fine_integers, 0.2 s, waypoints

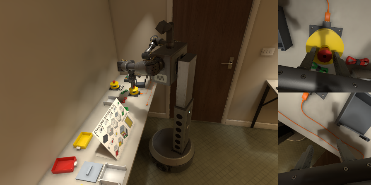R 405 -196 143, 0 0 -100, 93 -36 0, 60. L 508 -15 103, 0 0 -100, -22 97 0, 45. Base. Camera -529 1244 1068, 51 -67 -54, -82 -56 -8
40474,-19628,14329,-25938,-17703,-5,5991,50767,-1476,10275,3553,-31214,21,4546,0,0,0

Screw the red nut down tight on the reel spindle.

40483,-19617,14320,-25931,-17711,-7,5991,50767,-1491,10314,11207,-29359,7,4545,6,0,0
